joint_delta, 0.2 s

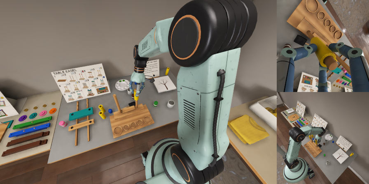R joints -4 21 104 14 69 -111, 400 91 1067, -30 22 -93, -26 92 30, 28, tips 0 -23 146, 20 11 146, -18 10 147. Torso joints 318. Base. Head -17 53. Camera 39 188 1562, 58 -18 -79, -30 -96 0

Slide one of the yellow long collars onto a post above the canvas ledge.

R524541472540549463486t500503499i496498499m504497498 E500500
